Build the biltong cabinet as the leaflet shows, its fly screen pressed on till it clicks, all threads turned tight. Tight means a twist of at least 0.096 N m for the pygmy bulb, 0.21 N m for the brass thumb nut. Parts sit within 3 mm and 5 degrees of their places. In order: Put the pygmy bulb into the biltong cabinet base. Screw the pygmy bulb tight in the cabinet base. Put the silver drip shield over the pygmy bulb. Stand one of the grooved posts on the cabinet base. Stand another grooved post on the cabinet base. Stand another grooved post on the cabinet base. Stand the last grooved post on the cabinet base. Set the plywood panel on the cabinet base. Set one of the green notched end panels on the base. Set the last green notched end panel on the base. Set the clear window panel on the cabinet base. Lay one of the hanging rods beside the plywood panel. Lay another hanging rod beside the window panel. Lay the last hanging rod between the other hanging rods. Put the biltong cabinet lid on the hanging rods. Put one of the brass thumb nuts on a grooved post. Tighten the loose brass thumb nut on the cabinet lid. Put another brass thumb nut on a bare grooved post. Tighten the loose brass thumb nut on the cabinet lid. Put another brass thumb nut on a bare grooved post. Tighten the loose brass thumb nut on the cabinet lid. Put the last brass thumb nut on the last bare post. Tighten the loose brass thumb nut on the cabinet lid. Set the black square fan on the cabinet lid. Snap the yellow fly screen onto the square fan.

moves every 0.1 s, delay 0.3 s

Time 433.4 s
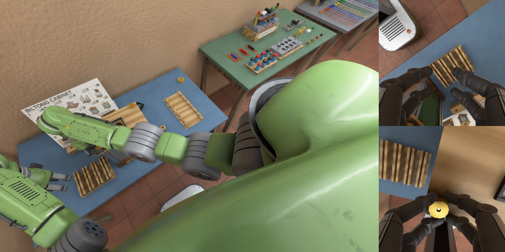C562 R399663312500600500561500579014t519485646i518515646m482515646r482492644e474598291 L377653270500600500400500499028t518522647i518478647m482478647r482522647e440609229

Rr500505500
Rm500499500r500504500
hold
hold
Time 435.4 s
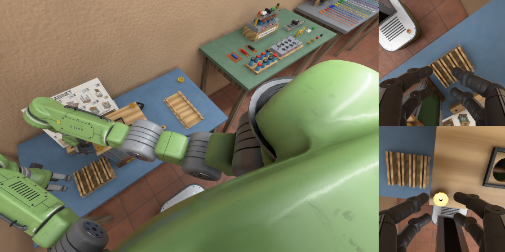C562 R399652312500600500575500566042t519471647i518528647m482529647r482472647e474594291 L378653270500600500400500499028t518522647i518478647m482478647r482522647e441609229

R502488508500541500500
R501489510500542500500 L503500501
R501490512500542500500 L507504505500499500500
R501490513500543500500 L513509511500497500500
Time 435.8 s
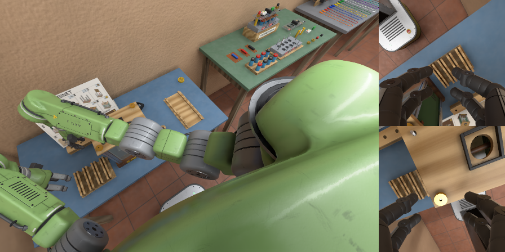C562 R399648314500600500598500519070t519457647i518543647m482543647r482457647e473593293 L378653270500600500400500499028t518522647i518478647m482478647r482522647e441609229

R502491513500543500500 L523516520501495500500
R502491512500543500500 L533521528502493500500
R502491512500543500500 L542524532502491501500
R501490512500543500500 L549525534502490500500
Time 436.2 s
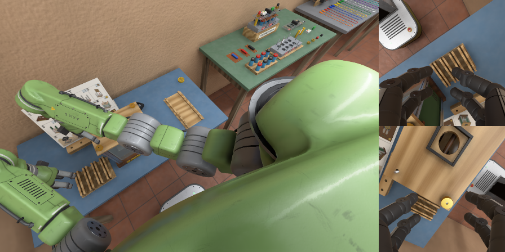C562 R399644320500600500590500457071t519457647i518543647m482544647r482457647e472593296 L381656273500600500400500496028t518522647i518478647m482478647r482522647e442610229

R501491512501542500500 L552525532502490500500
R501491512501542500500 L554524531502490500500
R501490511500543500500 L554525529502490500500
R501489512500543500500 L554526528502490500500
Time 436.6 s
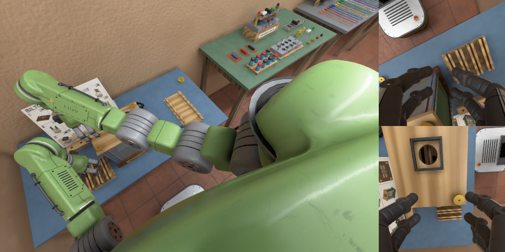C562 R398640325500600500547500412071t519457647i518543647m482544647r482457647e470591299 L399666287499600502401499483028t518522647i518478647m482478647r482522647e448619229

R501489512500543500500 L554528527502490500500
R501489511500542500500 L552531528503490500500
R502489510500541500500 L549535528503490500500e505509509
R502490510500539500500 L546538529502490500500
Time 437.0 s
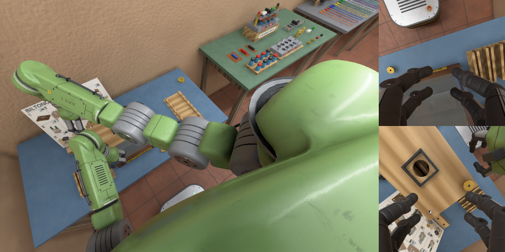C562 R398636330500600500486500401071t519457647i518543647m482544647r482457647e468589302 L421677300498600503405499469028t518522647i518478647m482478647r482522647e453626228

R502491508500533500500 L542541530502490500500
R501492506501527500500 L539542532503490500500
R501495504501518500500 L537539532503491500500
R502497502500511501500 L534534531502492500500
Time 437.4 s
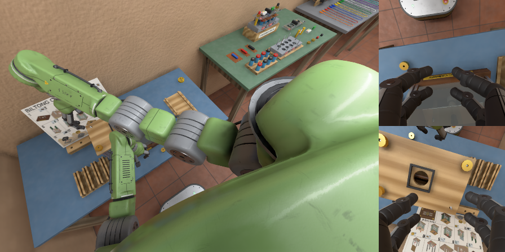C562 R398632335500600500434500425071t519457647i518543647m482544647r482457647e467586304 L441693312496600505411498455028t518522647i518478647m482478647r482522647e455631232

L529527527502495500500
R502499500500501500500 L524519523
R502499499 L517512515
L510506509
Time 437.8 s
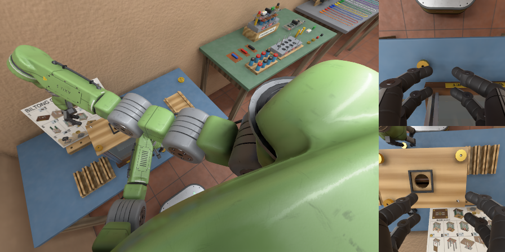C562 R397630336500600500417500444071t519457647i518543647m482544647r482457647e467584305 L456709325495600506417499444028t518522647i518478647m482478647r482522647e458633244

L504502503
L501500501
hold
hold
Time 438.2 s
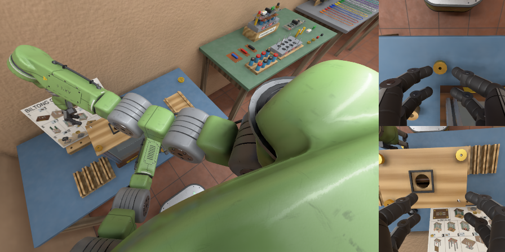C562 R397630336500600500417500444071t519457647i518543647m482544647r482457647e466584305 L462714331495600507418499443028t518522647i518478647m482478647r482522647e460632252

hold
hold
L500498499
L499497499
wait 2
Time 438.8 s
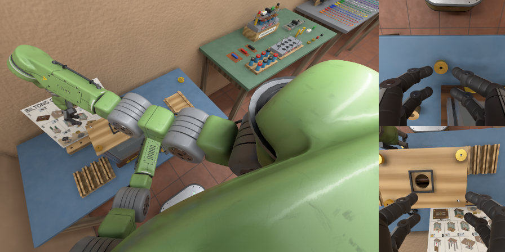C562 R397630336500600500417500444071t519457647i518543647m482544647r482457647e467584305 L462714332495600507417500443028t518522647i518478647m482478647r482522647e460632252

L502506500
L503513500
L504518500
L503519500
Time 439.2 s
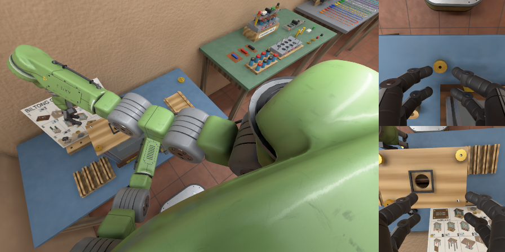C562 R397630336500600500417500444071t519457647i518543647m482544647r482457647e467584305 L461714332495600507417500444028t518522647i518478647m482478647r482522647e460632252

L502519499
L501518499t500497500i500503500m500503500r500497500
L501514499t500495500i500505500m500505500r500495500
L501509499i500505500m500505500r500495500
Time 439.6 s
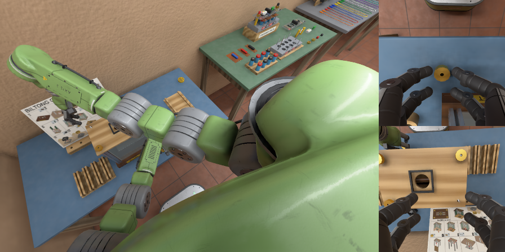C562 R397630336500600500417500444071t519457647i518543647m482544647r482457647e467584305 L462722332495600507418499443028t518522647i518478647m482478647r482522647e461632255

L501504499t500495500i500505500m500506500r500495500
Lt500495500i500505500m500506500r500495500
Lt500495500i500505500m500506500r500495500
Lt500495500i500505500m500505500r500495500
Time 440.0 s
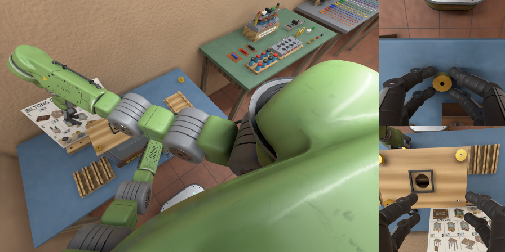C562 R397630336500600500417500444071t519457647i518543647m482544647r482457647e467584305 L463727332495600507417500443019t518517647i518483647m482482647r482517647e461631258

Lt500498499i500503499m500503499r500497499
Lt500493497i500511496m500511495r500489495
L500501499t500488494i500518491m500519490r500482491
Lt500486493i500520490m500521489r500480490
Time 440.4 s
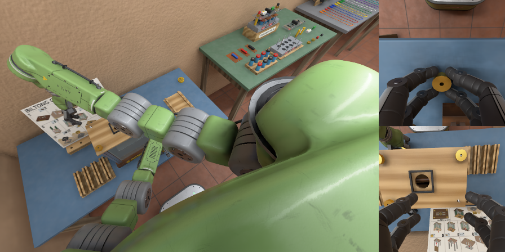C562 R397630336500600500417500444071t519457647i518543647m482544647r482457647e466584305 L462727332495600507418500443008t518512647i518488647m482488647r482512647e461631258

Lm500518491
Lt500490495m500516492
hold
hold
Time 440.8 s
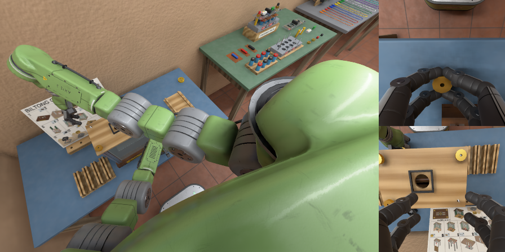C562 R397630336500600500417500444071t519457647i518543647m482544647r482457647e467584305 L462728332495600507417500444000t519507644i518494644m482494644r482507644e461631258

L501498499
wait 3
R502499499500494500500t500506500i500495500m500494500r500505500 L501491499
R502499499500486500500t500511500i500489500m500489500r500511500 L500482498500498500500
R501499499500476500500t500512500i500488500m500488500r500512500 L497471493500491500500
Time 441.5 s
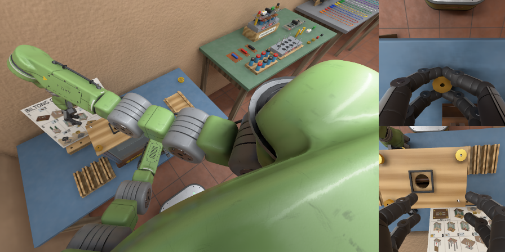C562 R397630336500600500417500444071t519457647i518543647m482544647r482457647e467584305 L462727332495600507417500444000t519506644i518494644m482495644r482507644e461631258

R501499498500467500500t500512500i500488500m500488500r500512500 L493462486499481500500
R502498498500461501500t500512500i500487500m500488500r500513500 L488457476499472499500
R502499498500458500500t500512500i500487500m500488500r500513500 L483456467499465499500
R502499499500457500500t500504499i500494498m500494499r500506498 L476461462499462499500
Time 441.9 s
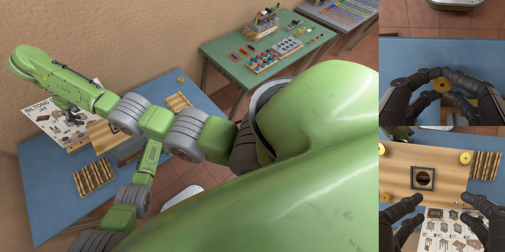C562 R397631336500600500430500428053t519466647i518535647m482535647r482465647e466584305 L462721330495600507421500439000t519506644i518494644m482495644r482507644e460632253

R501498499500457500500t500516494i500476490m500476491r500524490 L469467461499462499500
R502500499500458500500t500503500i500497500m500496500r500503500 L464471462499462499500
R501499499500460501500t500508497i500488496m500488496r500512496 L460471465498461499500
R502500499500466500500t500518491i500475487m500475487r500525487 L459468470498461499500
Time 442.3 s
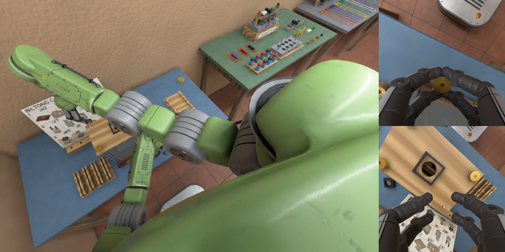C562 R397630336500600500483500401026t519479646i518521647m482522647r482479647e467582305 L455703318494600504457501410000t519506644i518494644m482495644r482507644e458634239

R502500500500473500500t500496502i500506503m500506503r500494503 L459464475499461499500
R502499500500482500500 L459460480500461499500
R502499499500489500500r500488505 L459459483500461499500
R502499499 L457461485500462499500
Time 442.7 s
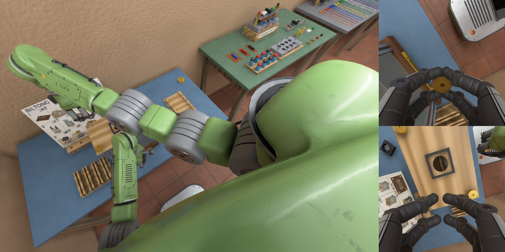C562 R397630336500600500539500408000t519492642i518504641m482506641r482495641e467580306 L438690303496600500511500401000t519506644i518494644m482495644r482507644e456634228

Rm500502500 L454466484500462499500
R502499500500500501500i500501500 L454479482500466500500e487490509
L457493480499472500500t499491496i500515493m500515493r500484492e488495505
L465503481499480500500e491500503
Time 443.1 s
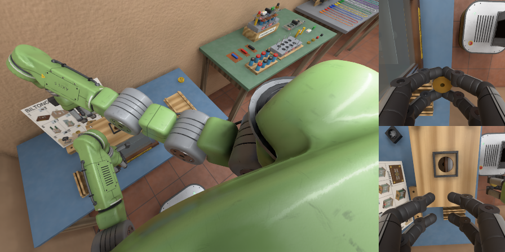C562 R397630336500600500556500417019t519482646i518517647m482517647r482483647e467579305 L421673296499600500562501422000t519506644i518494644m482495644r482507644e453630228

R503499499 L474507484500488501500e493503501
L483506489500493501500t498493497i500513494m500511494r500485493
L490503494500496501500t498495498i500510495m500507496r500489495
L496501497t498498500i500507497m500504498r500492497
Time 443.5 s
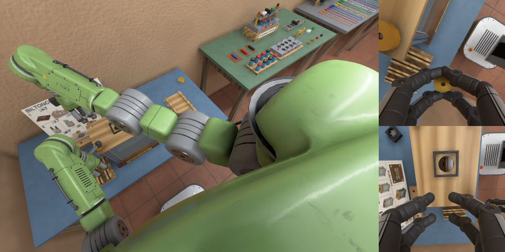C562 R397631336500600500556500417020t519482647i518518647m482518647r482483647e468580305 L403669288501600500589499454000t520503643i518496643m482499643r482505644e449628230

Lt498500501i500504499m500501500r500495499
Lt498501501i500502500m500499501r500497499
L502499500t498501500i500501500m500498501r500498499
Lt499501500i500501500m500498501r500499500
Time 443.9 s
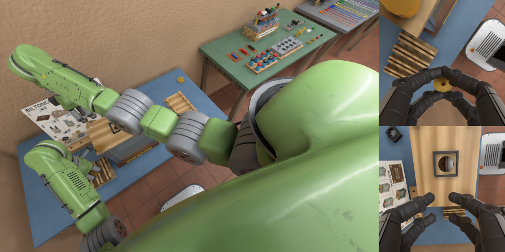C562 R398630336500600500556500417020t519482647i518518647m482518647r482483647e468580305 L397671285500600500592500460000t521504644i518495644m482499643r482505644e448629229

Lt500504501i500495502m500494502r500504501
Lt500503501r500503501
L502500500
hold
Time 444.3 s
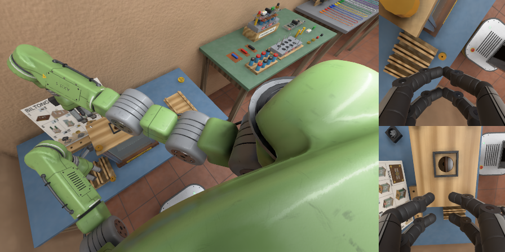C562 R398630336500600500556500417020t519482647i518518647m482518647r482483647e468580305 L397671285500600500592500460000t519507645i518495645m482495645r482507646e448629229

L502499500
hold
hold
B502501500
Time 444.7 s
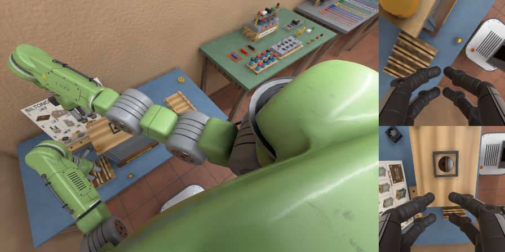C562 R398630336500600500556500417020t519482647i518518647m482518647r482483647e468580305 L398671285500600500592500460003t519510646i518490647m482490647r482509646e448629229

B510505500
B522511500
B530515500
R495503503500500499500 B529515501
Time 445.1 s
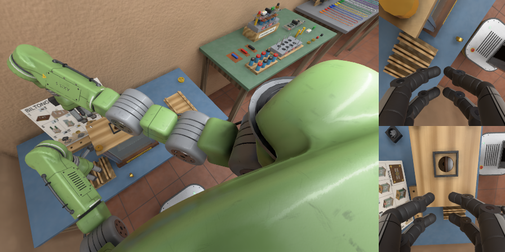C562 R397630336500600500556500417020t519482647i518518647m482518647r482483647e468580306 L398671285500600500592500460004t519510646i518490647m482490647r482509646e448629229

R495503503 B520511501
hold
hold
hold
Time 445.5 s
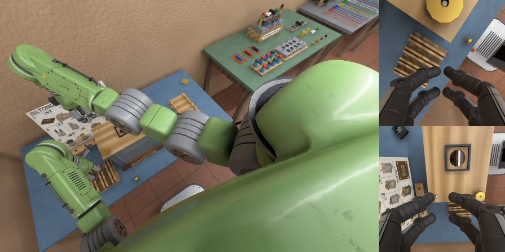C562 R397630337500600500556500417020t519482647i518518647m482518647r482483647e467580306 L397671285500600500592500460004t519510646i518490647m482490647r482509646e447629230

hold
hold
hold
hold
